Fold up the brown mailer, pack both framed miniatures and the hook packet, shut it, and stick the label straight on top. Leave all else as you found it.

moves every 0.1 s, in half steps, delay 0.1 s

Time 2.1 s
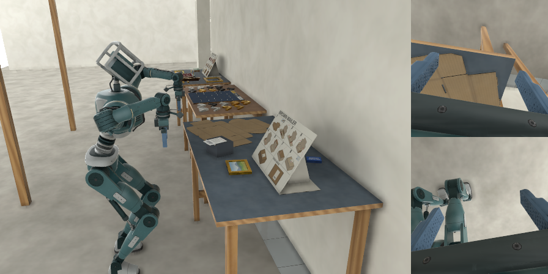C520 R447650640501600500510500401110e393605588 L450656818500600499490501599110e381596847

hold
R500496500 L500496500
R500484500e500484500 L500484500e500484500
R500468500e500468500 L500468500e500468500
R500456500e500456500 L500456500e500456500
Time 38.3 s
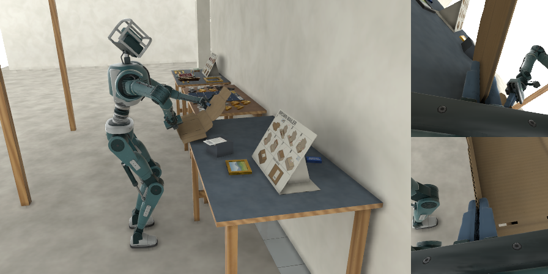C520 R450677778507561579594469515003e441597676 L507656839524488404420442487003e421641888

R532496505490502555500 L489510494503502490500
R535498504489502560500 L487510495503502487500
R533502506488502557500 L484506495502504484500
R531504506491502551500 L482496494504504482500
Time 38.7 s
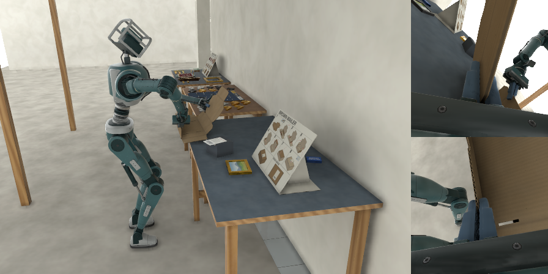C520 R456675779481564575598510516003e449589686 L505658839524488404415449486003e420643888

R526508505491502547500 L481490495505502481500
R526510505491502547500 L481492495505502481500
R526512505490502548500 L481494495504502482500
R522512504490502545500 L481494495504504482500
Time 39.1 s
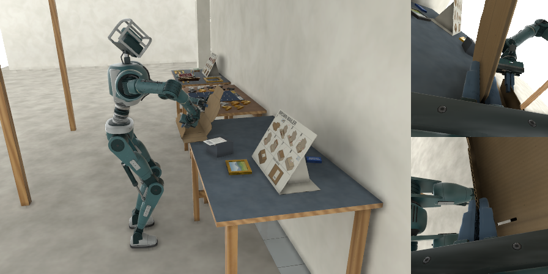C520 R462677780456555571586550514003e456599694 L501657838522487403409463485003e416644890

R513508503493502528500 L487496497
R506504502497502510500 L494498498501502496500
hold
hold
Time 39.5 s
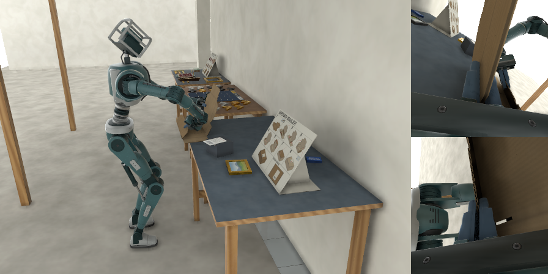C520 R464678780447549569576564512003e457604697 L499656838520486403406469485003e415645891

R497500500501502488510e489504481 L500500500
R493498499504502475500e475510460 L499502502500500500500
R485494496507500465500e465506447 L493498499501500493500
R479492494508500458500e459500442 L487496497501500488500
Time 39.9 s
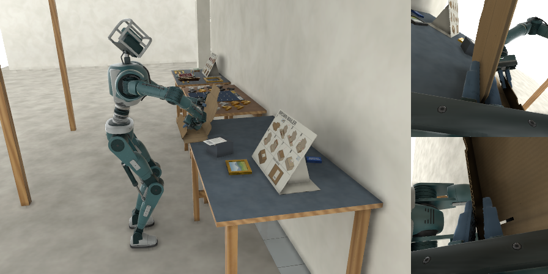C520 R463678780453554570583555513013e452605690 L499656838521486403406469484003e415645891

R478492493507500452500e451504439 L478494496502502481500
R477490490509500449500e449502442 L469494494504502475500
R477488487509498449500e449496448 L465494493505502471500
R475486483509498449500e448486449 L462496493505502471500
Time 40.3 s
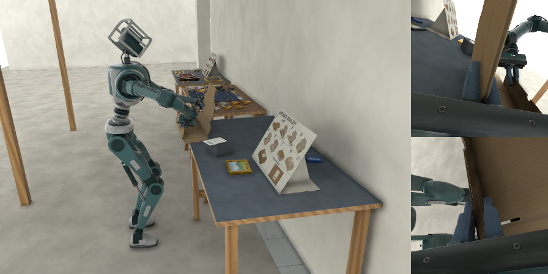C520 R458676778474563573596522516013e442605678 L494655837519486403403483483003e410646894

R476484479510500452500e446484453 L462496496505502471500
R477484474510500455500e442486454 L464498494505502471500
R478482473508500458500e436492455 L470500497504502475500
R478480470507500462500e428498456 L477500497504502482500
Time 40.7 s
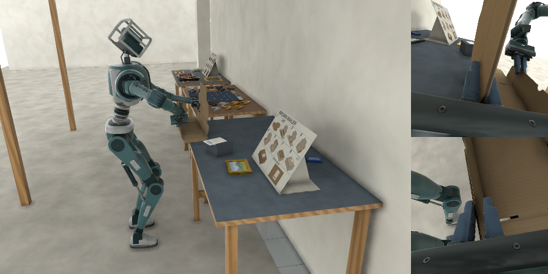C520 R454673774494564577598490516013e433603670 L488654836517486402401502483003e405648897

R479480466507500468500 L488500499502502491500
R480482464506502479500
R479488466501518521500
R478494470498536567500
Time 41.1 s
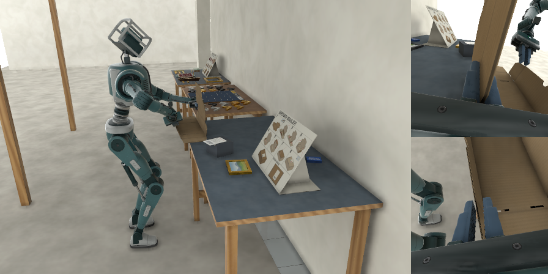C520 R449669767509560579593466515013e417602662 L485654835515486402402510484003e403648897

R480496474498544590500
R480496474499546596500
R480498474499546596500
R481502475497548594500 L499500502
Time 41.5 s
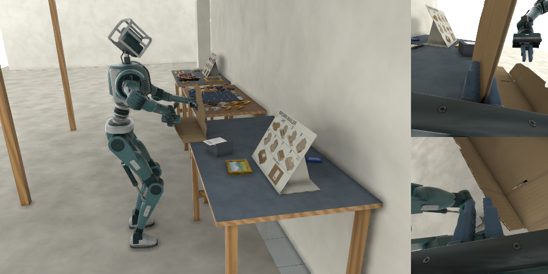C520 R444668761497562578596523485013e411601660 L485654835515486402402509484003e403648897

R483506479494550592500
R484510482493552591500
R485516483491556589500
R485520486492556588500
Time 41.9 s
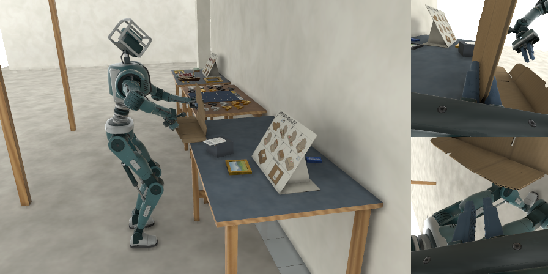C520 R441669756486557581549575456013e408601659 L485654835515486402402509484003e403648897

R489524489489556588500
R493528492488554587500
R498530496487554589500
R503532500488554590500
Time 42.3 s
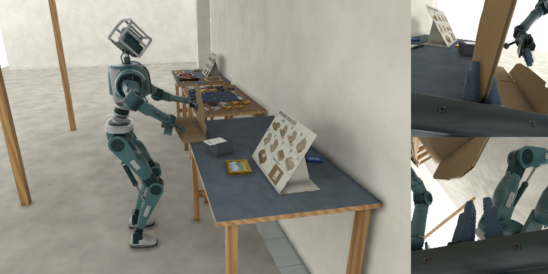C520 R438674754485552584475580446013e408602659 L485654835515486402402509484003e403648897

R508534503487554591500
R514536508487552591500
R529538515487550589500e541532519
R536536518488546580500e536534518
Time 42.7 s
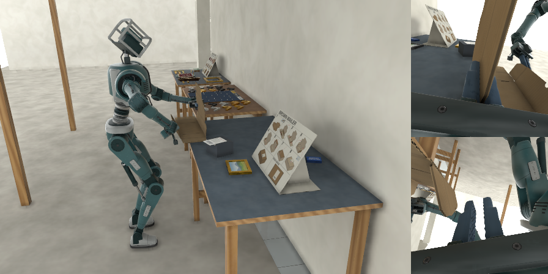C520 R440681754485548586415537464013e415605661 L485654835515486402402509484003e403648897

R526522515491528551500e523524513
R511506506495510519500e509506505
R502500501499502502500
R500500500
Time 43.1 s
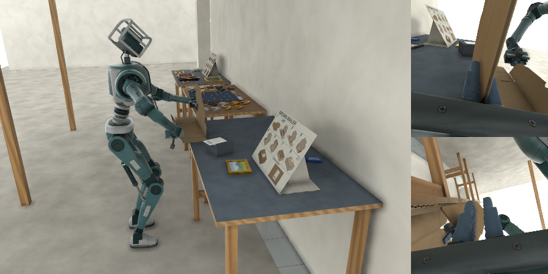C520 R445686757485547587401499483013e420610664 L485654836515486402402509484003e403648898

hold
R504496501
R529478502
R555462507
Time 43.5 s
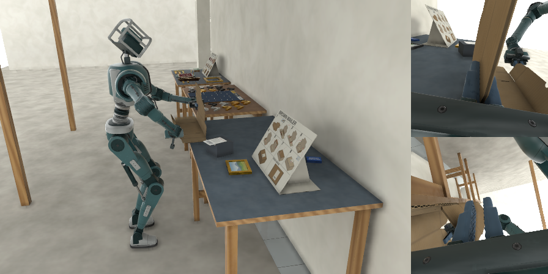C520 R446685757485547587401500483013e420609664 L485654835515486402402509484003e403648898

R566460519
R565468533
R552478556e539524525
R536484571
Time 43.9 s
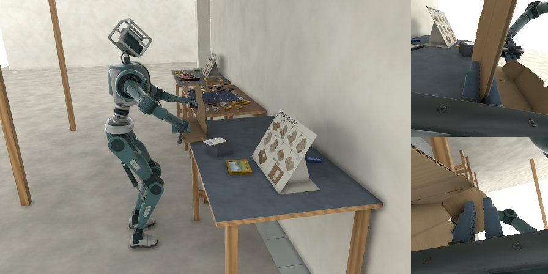C520 R459677762485547587401500483012e427611668 L485654836516485402402510483003e402648898

R513492571
R495496565
R471504556
R459510549
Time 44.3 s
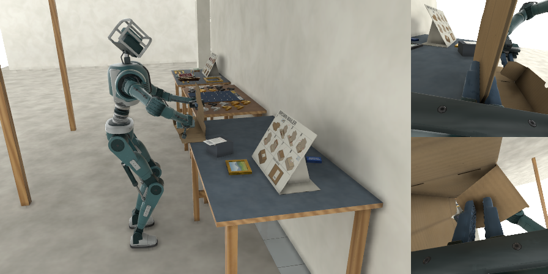C520 R462676775485547587401500483013e433614673 L485654836514486402402509484003e403648898

R458516538
R463516524
R476512512
R494504501
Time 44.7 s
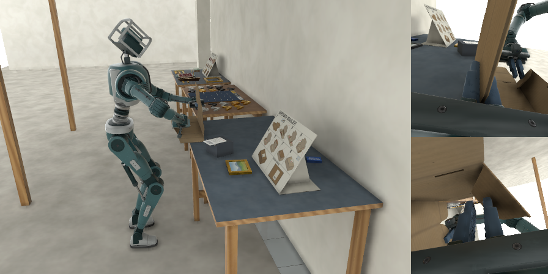C520 R453679784485547587401500483013e436617675 L485654835514486402402509485003e403648898

R521490486
R543478468
R544480453
R539488444
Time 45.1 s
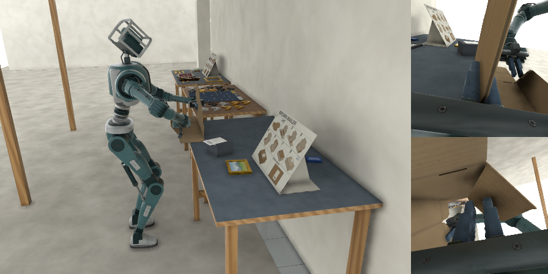C520 R457677781485547587401500483013e435615674 L485654836514486402402509484003e403648898

R549498434500504500500
R567506428500506500500
R577508428500508500500
R583502430500510500500
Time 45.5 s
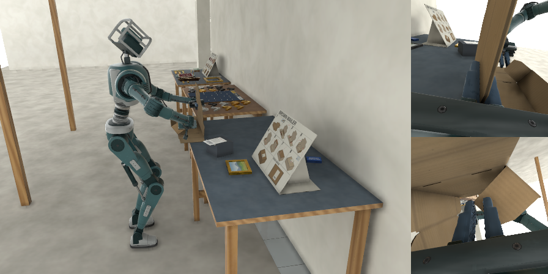C520 R467676767487547587401500486013e430614670 L485654836514486402402510484003e403648898

R588494442500510500500e503512505
R594486457500508500500e513522515
R601486478500508500500e528530529
R604488497498510499500e542530540
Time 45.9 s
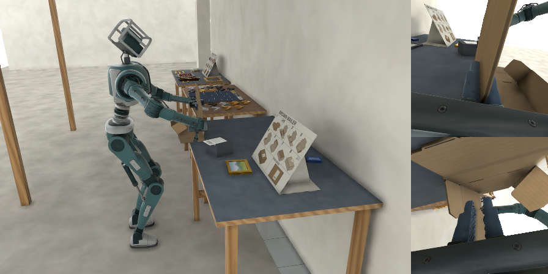C520 R489674753494547588400500493013e433618674 L485654836514486402402509484003e403648898

R596500524498510499500e546534551
R580512544498512499500e544536554
R538534568500512500500
R496546573500510500500
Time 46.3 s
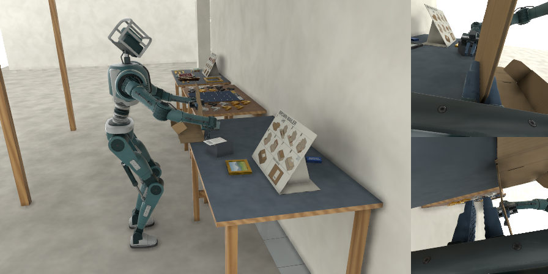C520 R506674757499547588400500499013e440623682 L485654836515486402402509484003e403648898

R456530544
R431504504
R421492491500504500500
R424492504500506500500
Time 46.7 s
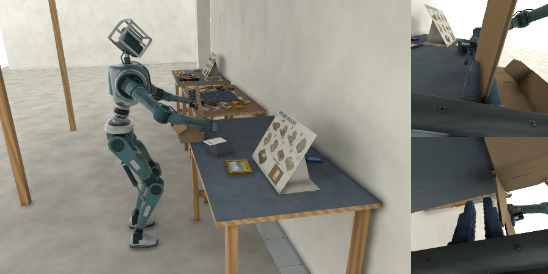C520 R499680766503547588400500504013e438626681 L485654836514486402402509484003e403648898

R429492529500506500500
R438494550500506500500
R457496565500506500500e511496506
R479498570500506500500e527502521
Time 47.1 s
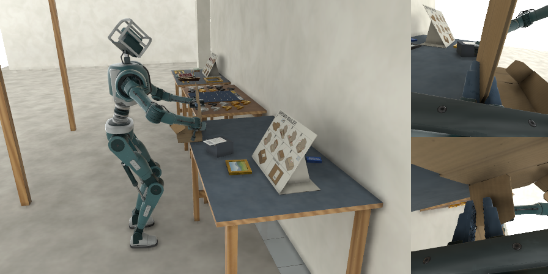C520 R483678773509547588400500509012e432623675 L484654835513486402402509485003e403648897

R497500566502506501500e533504529
R508502557502506501500
R520502546500506500500
R524504537500506500500
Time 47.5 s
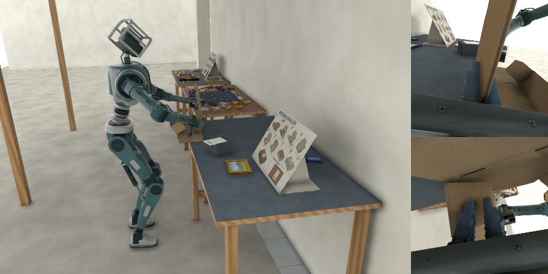C520 R483678785512547588401500514013e437624679 L485654836514486402402509484003e403648898

R518504522500506500500
R505502504500506500500
R486498479500506500500
R473496456500508500500
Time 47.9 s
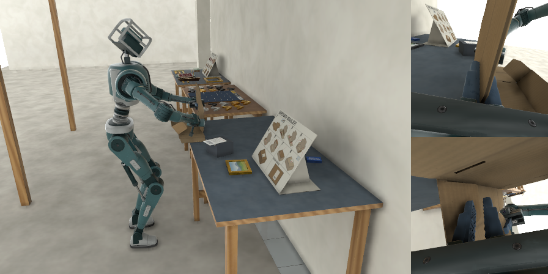C520 R486679789516547587402500518012e440624681 L485654836515487402402510484003e403648898

R478496440500508500500
R488498437500506500500
R496500459
R498500486
